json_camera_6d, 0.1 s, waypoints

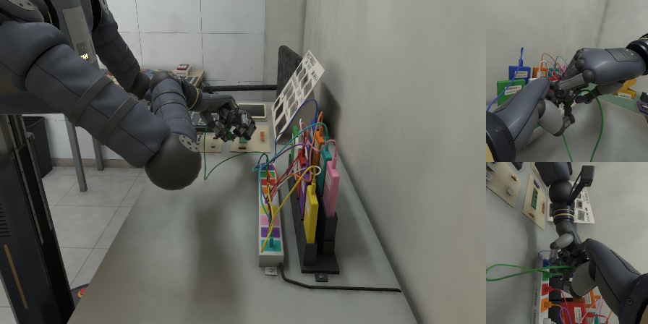R -35 -81 1005, 56 78 28, 45 -57 68, 5, tips 18 32 105, 18 60 106, 6 43 73, -10 40 65, -21 39 59. L -30 -57 1004, -22 80 -56, -76 22 61, 0, tips 19 -37 106, 19 -55 107, 7 -45 62, -10 -43 56, -22 -42 51. Base. Camera 1265, 1 -90 -44
{"right": {"position": [-0.035, -0.081, 1.005], "rotation": [-0.692, 0.259, 0.673, 0.451, -0.574, 0.684], "gripper": 0.005, "thumb": [0.018, 0.032, 0.105], "index": [0.018, 0.060, 0.106], "middle": [0.006, 0.043, 0.073], "ring": [-0.010, 0.040, 0.065], "little": [-0.021, 0.039, 0.059]}, "left": {"position": [-0.030, -0.057, 1.004], "rotation": [-0.611, -0.557, -0.563, -0.762, 0.220, 0.609], "gripper": 0.000, "thumb": [0.019, -0.037, 0.106], "index": [0.019, -0.055, 0.107], "middle": [0.007, -0.045, 0.062], "ring": [-0.010, -0.043, 0.056], "little": [-0.022, -0.042, 0.051]}, "base": [0.000, 0.000, 0.000]}

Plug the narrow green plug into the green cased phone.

{"right": {"position": [-0.035, -0.082, 1.004], "rotation": [-0.693, 0.259, 0.673, 0.450, -0.574, 0.684], "gripper": 0.001, "thumb": [0.018, 0.034, 0.104], "index": [0.018, 0.060, 0.106], "middle": [0.006, 0.044, 0.073], "ring": [-0.010, 0.040, 0.064], "little": [-0.021, 0.039, 0.059]}, "left": {"position": [-0.030, -0.057, 1.005], "rotation": [-0.611, -0.557, -0.563, -0.762, 0.220, 0.609], "gripper": 0.000, "thumb": [0.020, -0.044, 0.103], "index": [0.021, -0.047, 0.102], "middle": [0.007, -0.045, 0.062], "ring": [-0.010, -0.043, 0.056], "little": [-0.021, -0.042, 0.051]}, "base": [0.000, 0.000, 0.001]}
